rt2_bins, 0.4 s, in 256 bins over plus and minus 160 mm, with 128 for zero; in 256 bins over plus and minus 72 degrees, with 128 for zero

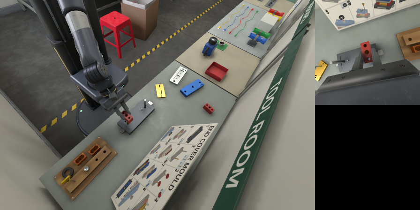R 442 -125 108, 60 -1 -80, -1 -100 0, 25. Base. Camera 711 -314 721, -26 46 -85, 78 62 9

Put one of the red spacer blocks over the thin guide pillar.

0 128 128 121 128 128 128 255 128 128 128
